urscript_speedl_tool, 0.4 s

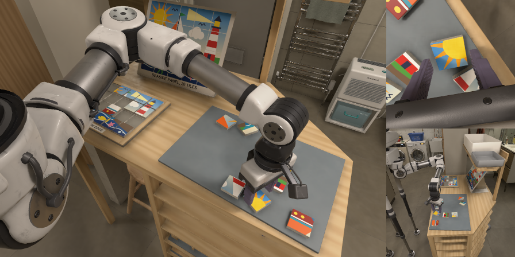R 151 494 295, 0 100 -1, -85 0 -53, 54. Base. Camera 539, 0 69 72, 100 1 0

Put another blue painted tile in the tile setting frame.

speedl(in_tool([0.001, 0.000, 0.039, 0.00, 0.00, 0.00]), a=5)
rq_move(129)
set_base([0.000, 0.000, 0.000])
